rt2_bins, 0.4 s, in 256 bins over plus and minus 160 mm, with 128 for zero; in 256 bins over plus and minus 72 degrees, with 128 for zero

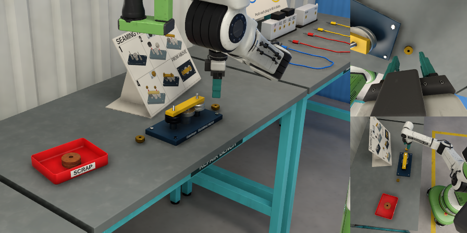R 475 -578 72, 0 1 -100, 28 -96 -1, 55. Base. Camera 28 1107 797, 30 -85 -43, -94 -34 1

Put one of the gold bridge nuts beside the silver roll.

0 128 128 122 128 128 134 105 128 128 128
